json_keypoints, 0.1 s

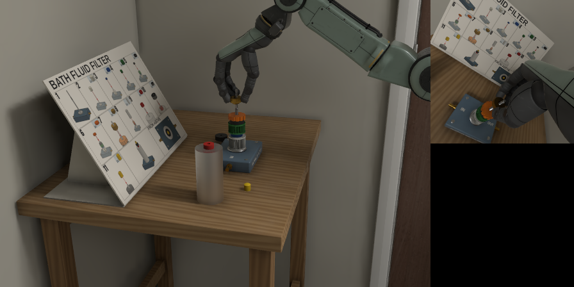R 659 35 169, 0 0 -100, 100 6 0, 18, tips 20 38 149, 27 78 151, 5 72 149, -16 69 145. Base. Camera 223 1148 522, 38 -85 -37, -92 -40 -2
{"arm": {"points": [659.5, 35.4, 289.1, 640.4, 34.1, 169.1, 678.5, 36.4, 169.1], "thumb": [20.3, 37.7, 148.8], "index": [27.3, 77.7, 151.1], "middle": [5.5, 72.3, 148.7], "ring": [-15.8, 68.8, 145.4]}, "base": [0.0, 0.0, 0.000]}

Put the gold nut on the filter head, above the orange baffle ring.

{"arm": {"points": [659.3, 35.4, 270.0, 647.7, 34.6, 150.0, 671.4, 36.0, 150.0], "thumb": [20.3, 41.7, 147.8], "index": [27.3, 73.7, 150.1], "middle": [5.5, 70.9, 148.1]}, "base": [-0.1, 0.0, 0.000]}
